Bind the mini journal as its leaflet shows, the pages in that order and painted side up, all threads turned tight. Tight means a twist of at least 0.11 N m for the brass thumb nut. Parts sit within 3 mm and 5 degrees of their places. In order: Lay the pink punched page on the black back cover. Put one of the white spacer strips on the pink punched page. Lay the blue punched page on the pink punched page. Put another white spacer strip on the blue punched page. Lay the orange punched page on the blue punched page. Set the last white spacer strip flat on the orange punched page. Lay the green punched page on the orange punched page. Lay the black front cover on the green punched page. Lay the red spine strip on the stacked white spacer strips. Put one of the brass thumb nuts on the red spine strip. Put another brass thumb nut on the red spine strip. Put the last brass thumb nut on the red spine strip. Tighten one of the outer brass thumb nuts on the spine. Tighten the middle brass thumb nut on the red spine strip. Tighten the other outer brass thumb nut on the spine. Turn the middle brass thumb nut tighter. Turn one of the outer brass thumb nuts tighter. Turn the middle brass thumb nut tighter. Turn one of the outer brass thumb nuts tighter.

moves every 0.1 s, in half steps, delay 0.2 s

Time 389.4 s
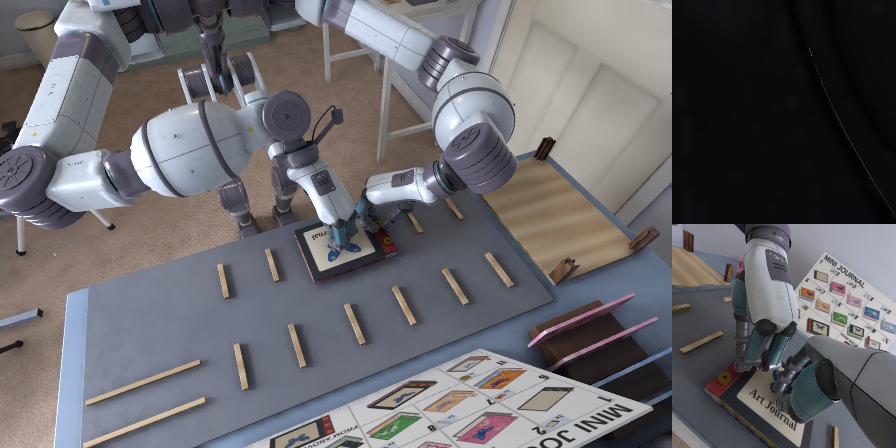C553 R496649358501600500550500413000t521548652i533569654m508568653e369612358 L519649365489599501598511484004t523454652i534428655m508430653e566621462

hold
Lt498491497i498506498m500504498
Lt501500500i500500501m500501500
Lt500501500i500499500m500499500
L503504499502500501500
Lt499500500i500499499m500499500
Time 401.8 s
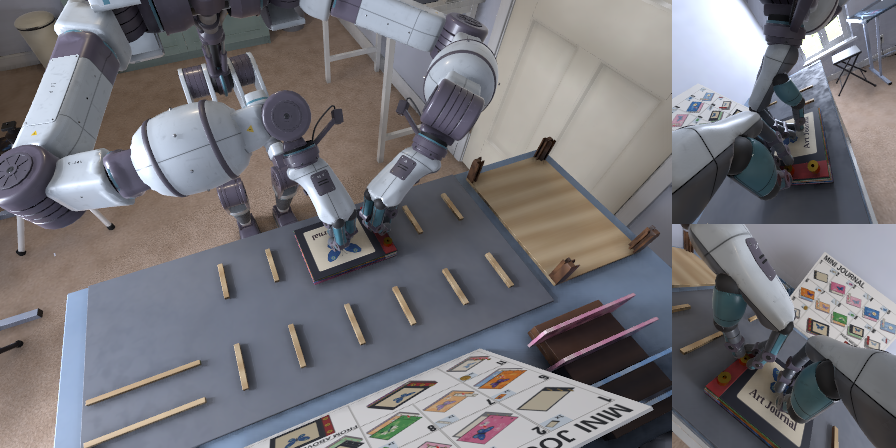C553 R496649358501600500550499413000t521549652i533569654m508568653e369612358 L519649364492599492572511568000t520453652i535426655m508442650e577620490

L499502494500522500500
hold
hold
L498502496502514501500
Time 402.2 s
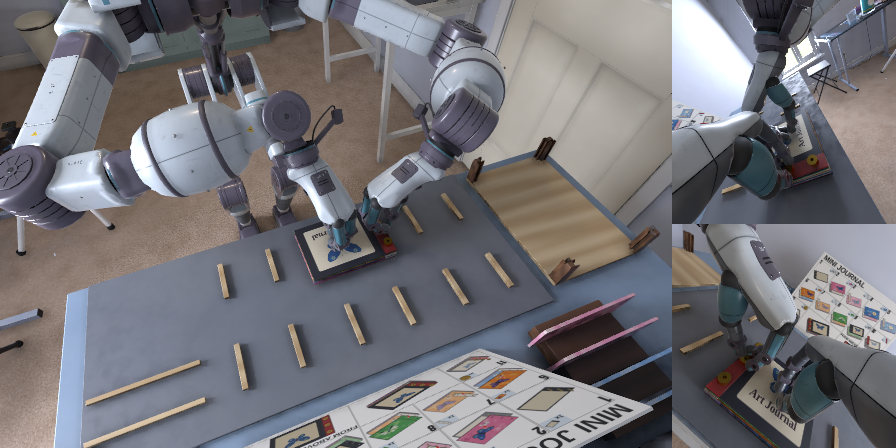C553 R496649358501600500550499413000t521549652i533569654m508568653e369612358 L519649364491599494584511553000t521453652i534426655m509442650e575621484

L499502494502526501500
L497504493500532500500t506469487i496522491m498506497
L496504495501532498500
L498502496501532498500
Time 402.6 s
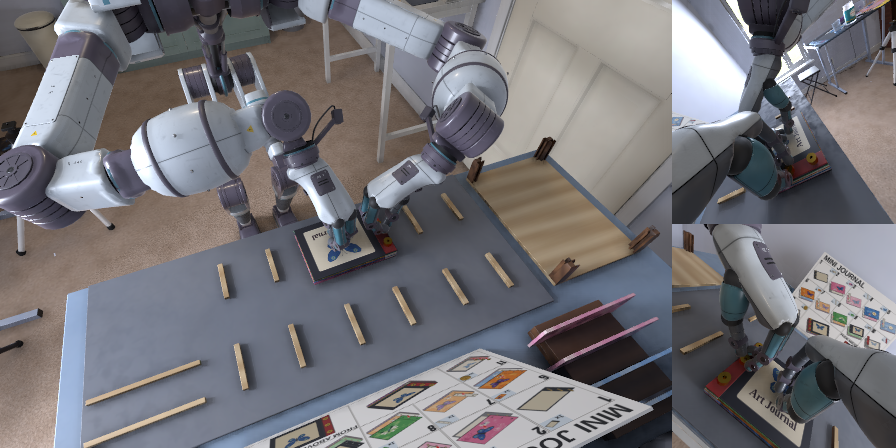C553 R496649358501600500550499413000t521549652i533569654m508568653e369612358 L519649364490599495589511543000t521453652i534426655m509442650e574621481

L499502494502530501500
L498502496502520501500
hold
hold
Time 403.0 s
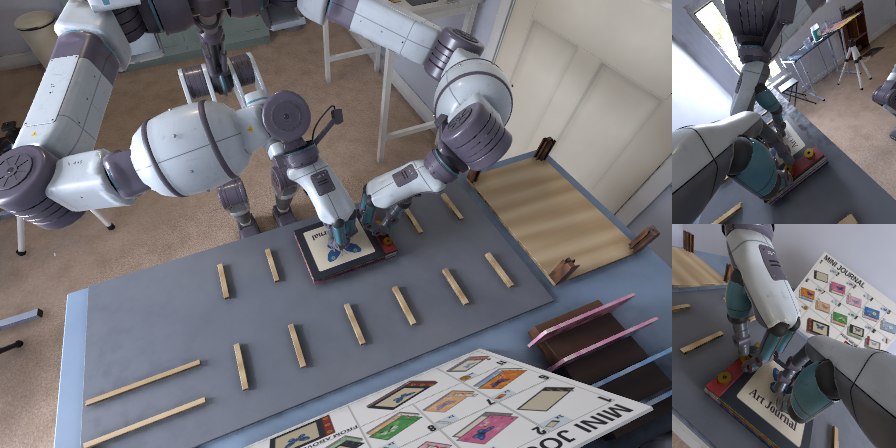C553 R496649358501600500550499413000t521549652i533569654m508568653e369612358 L519649363489599497596511524000t520453652i535426655m507443650e571622474

L501502498500500500500
hold
Lt508470487i495523491
hold
Lt507474490i495520493
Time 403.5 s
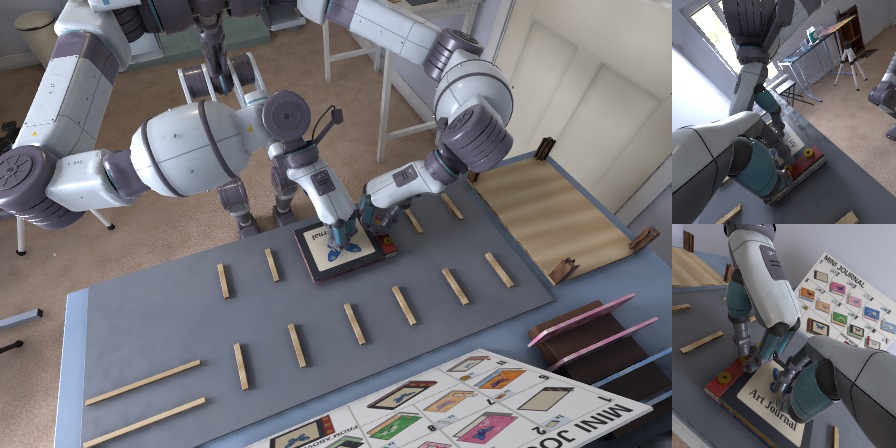C553 R496649358501600500550499413000t521549652i533569654m508568653e369612358 L519649363489599497597511523000t521453652i536426655m507443649e571622473

Lt502489496i497508497m500502499
Lt499500500i499500500m500499500
Lt499500500i500499500
Lt500500499m500498500
Lt500500499i500499499
Lt500501499i500498499m500497500
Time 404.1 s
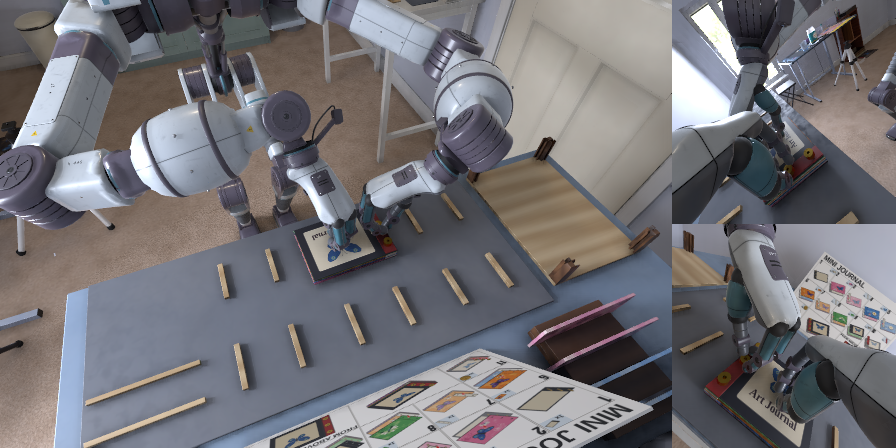C553 R496649358501600500550499413000t521549652i533569654m508568653e369612358 L519649364489599497597511522001t520455653i535424656m507442650e571622473

Lt501505500i500494499m500491502
Lt501508501i499494500m501484504
Li499497500m501485504
Lt501503501i499501500m502489503
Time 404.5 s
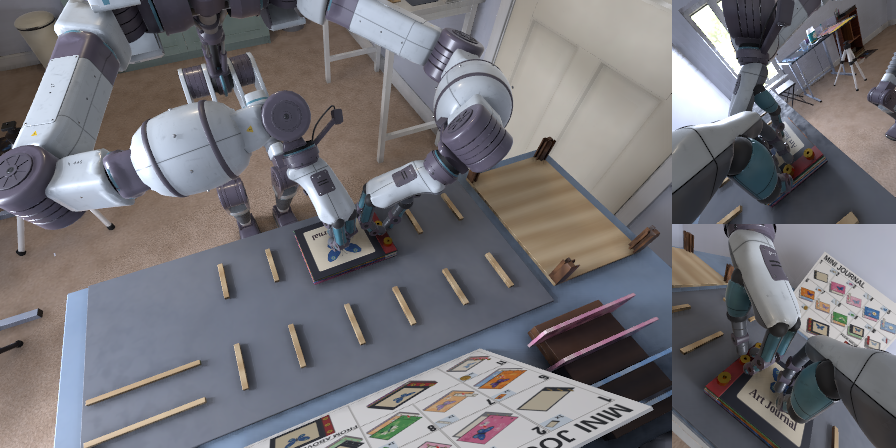C553 R496649358501600500550499413000t521549652i533569654m508568653e369612358 L518649364489599497597511522010t520458652i535420655m507436650e571622473

Li499503500
Lm501497501
L502504497
hold
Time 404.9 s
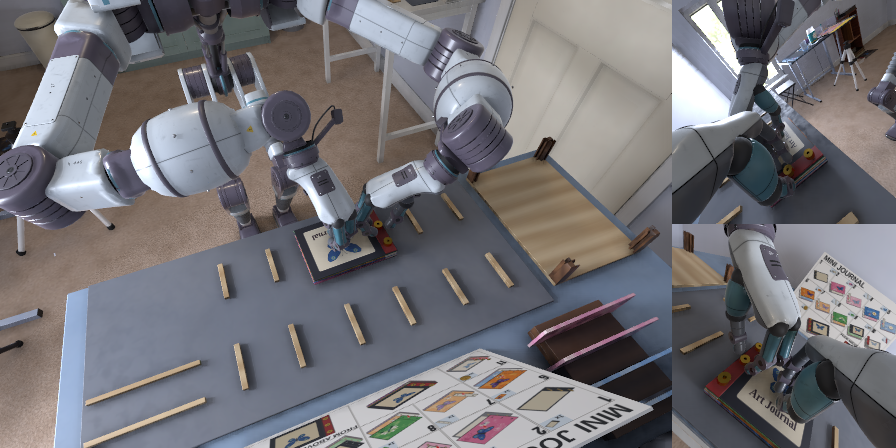C553 R496649358501600500550499413000t521549652i533569654m508568653e369612358 L518649364489599497597511522021t521463653i534420655m509423654e571622473

hold
L501490496
L501476496
L502472494501496498500
L503482492501490498500
L505492489502482501500
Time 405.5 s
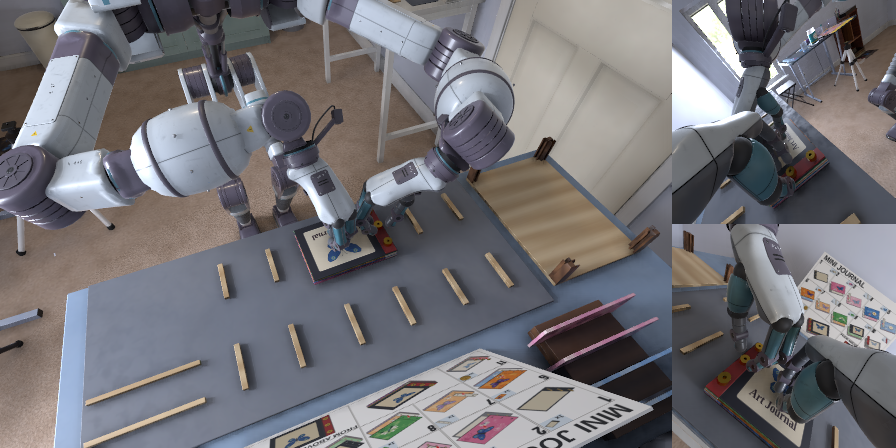C553 R496649358501600500550499413000t521549652i533569654m508568653e369612358 L519646363489599497597511522021t521463653i534421655m509422655e571621472

L507500486502474501500
L508504484500470500500
L508504484499470502500
L508504484499470502500e511494524
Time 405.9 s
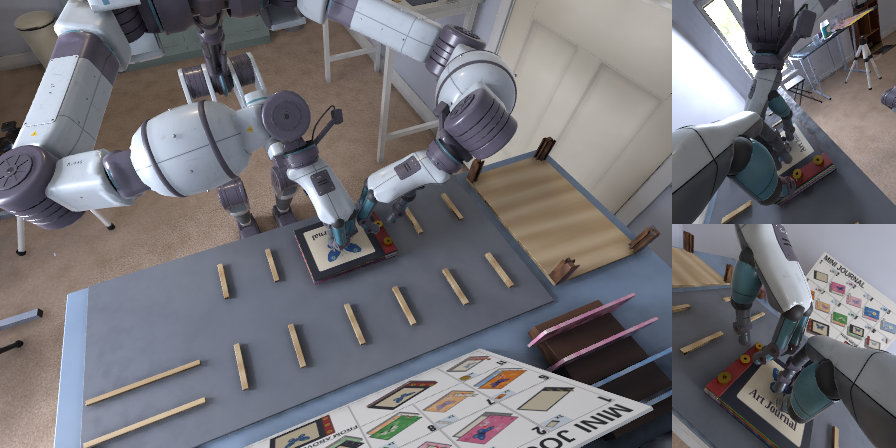C553 R496649358501600500550499413000t521549652i533569654m508568653e369612358 L519643362490599497593510534021t521463653i534421655m509422655e572620474

L508504484500470500500
L508502484498470499500
L507504483498470499500
L507504483499470502500
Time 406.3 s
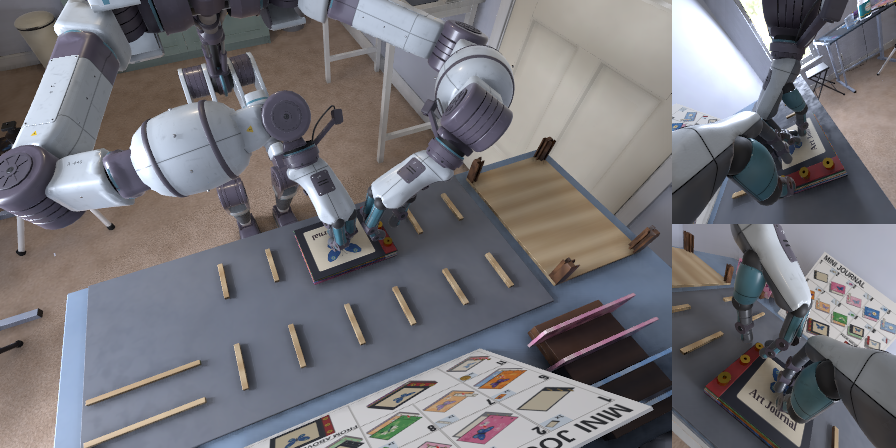C553 R496649358501600500550499413000t521549652i533569654m508568653e369612358 L521643359491599495584510554021t522463653i534421655m509422655e574619478

L508504484499470502500
L507504486500472500500
L507504486498474499500
L504508486498478499500
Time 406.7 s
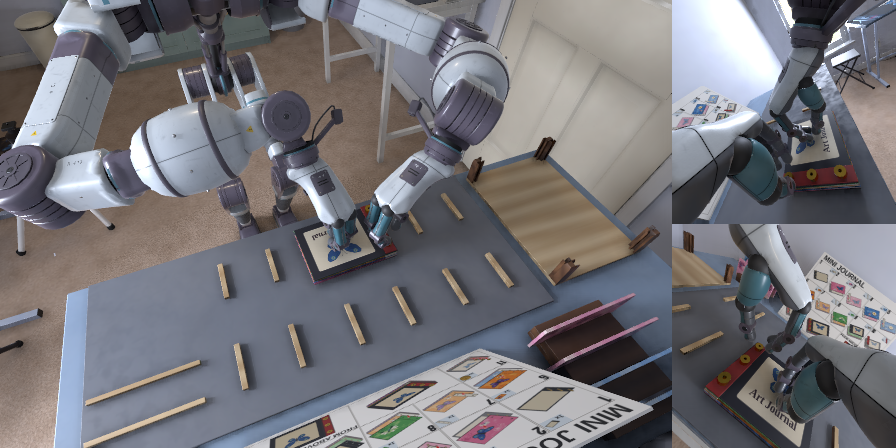C553 R496649358501600500550499413000t521549652i533569654m508568653e369612358 L522643356492599493570511571021t522463653i534421655m509422655e575618481

L504514491500484500500
L504520493
L502524497
L502524497e501502506
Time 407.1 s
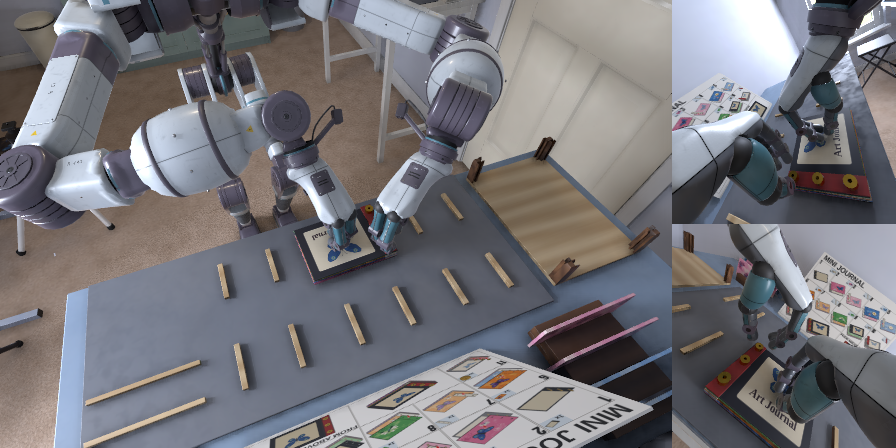C553 R496649358501600500550499413000t521549652i533569654m508568653e369612358 L523644354494599492558510581021t522463653i534421655m509422655e575618482

L502522497
L502514497
hold
hold
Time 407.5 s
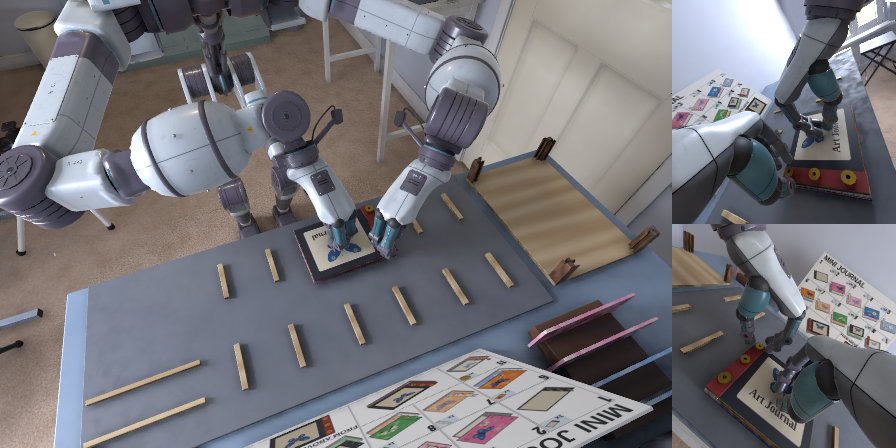C553 R496649358501600500550499413000t521549652i533569654m508568653e369612358 L523648353494599491557511581021t522463653i534421655m509422655e575619483

Lt500497500i500502500m500502500
L504504498t500494500i500506500m500505500
Lm500505500
Lt500495500i500506500m500505500
Lt500500499i500501500m500505500
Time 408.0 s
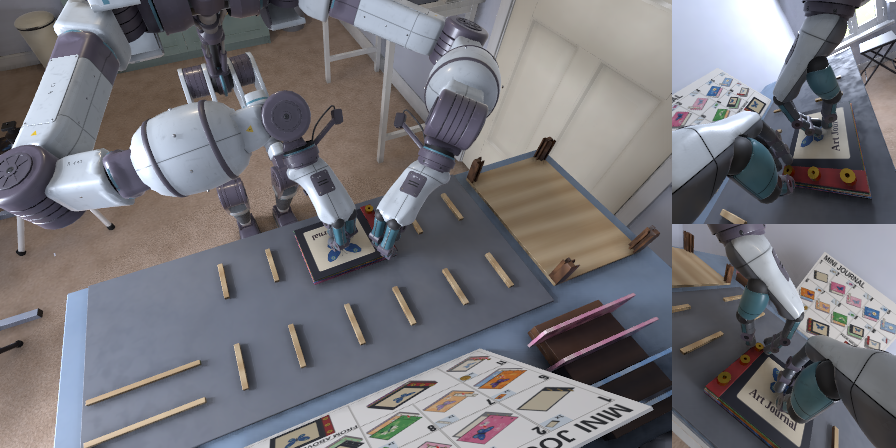C553 R496649358501600500550499413000t521549652i533569654m508568653e369612358 L523649353494599491557511581014t522459654i534425655m509425655e575619483

Li500501499m500505499
Lm500505500
Lm500505500
Lt500501500m500504500
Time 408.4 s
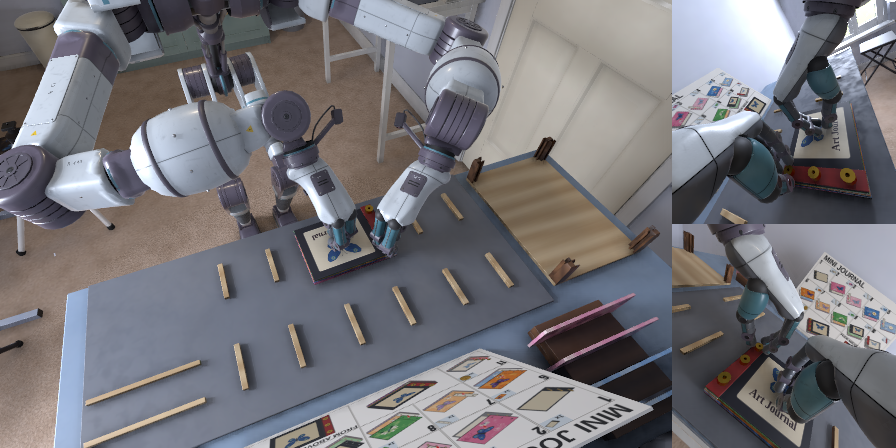C553 R496649358501600500550499413000t521549652i533569654m508568653e369612358 L523649353494599491557511581011t522459653i534425655m509431654e575619484

Lt501489497i499507498m500503497
Lt502477493i498513496m499508495
Lt503473490i497515495m499509494
hold
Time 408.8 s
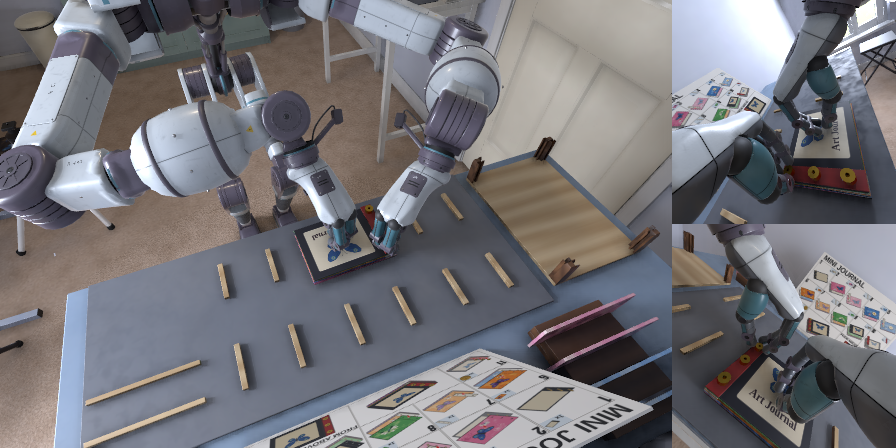C553 R496649358501600500550499413000t521549652i533569654m508568653e369612358 L523649353494599491557511581006t521457652i534426655m509436653e575619483

Lt506474489i496518493m500506496
Lt507473489
Li497520493m499507497
Lt507472489
